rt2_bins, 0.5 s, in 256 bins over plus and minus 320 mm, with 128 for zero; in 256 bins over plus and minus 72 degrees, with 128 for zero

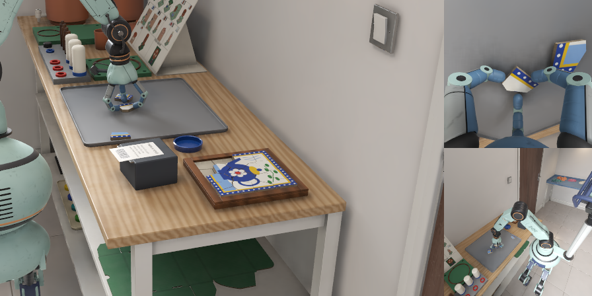R 159 -435 13, 5 -11 -99, 40 -91 12, 47, tips 0 -31 133, 28 16 133, -28 16 133. Base. Camera -1803 6 813, 85 -33 -42, -34 -94 4

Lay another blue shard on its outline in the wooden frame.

0 128 128 127 128 128 128 185 128 130 128 127 127 128 129 127 128 128 128 128
